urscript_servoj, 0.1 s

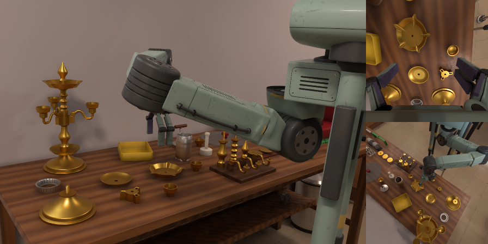R joints -56 108 79 117 69 91 60, 638 -42 147, -1 0 -100, -84 55 0, 120. Torso joints 597. Base. Camera 42 813 467, 49 -84 -24, -85 -52 6
servoj([-0.9785, 1.8836, 1.3802, 2.0376, 1.1991, 1.5921, 1.0539])
rq_move(0)
set_torso([0.597])
set_base([0.000, 0.000, 0.0000])

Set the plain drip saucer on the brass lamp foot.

servoj([-0.9734, 1.8674, 1.4799, 1.9681, 1.2643, 1.5358, 0.8913])
set_base([0.000, 0.000, -0.0001])
